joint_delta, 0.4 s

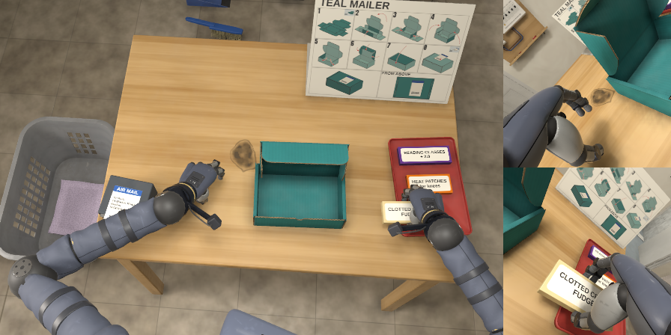R joints 12 67 -19 116 46 -59 34, 504 -361 827, 6 0 -100, 100 4 6, 52, tips 15 13 125, 24 80 125, 6 80 125, -9 40 58, -21 39 53. L joints 60 54 -72 119 39 -56 47, 535 148 857, 16 -7 -98, -90 41 -17, 55, tips 15 -12 124, 24 -81 125, 6 -82 125, -10 -40 66, -22 -39 60. Torso joints 626. Base. Camera 55 11 2124, 39 3 -92, 5 -100 -1

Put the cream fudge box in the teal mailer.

R562386436653340317635486t500511499i499494500m500494499r499501499l500501499 L500500500500500501500499t500499500i500500500r500500500l500500500 B500500500
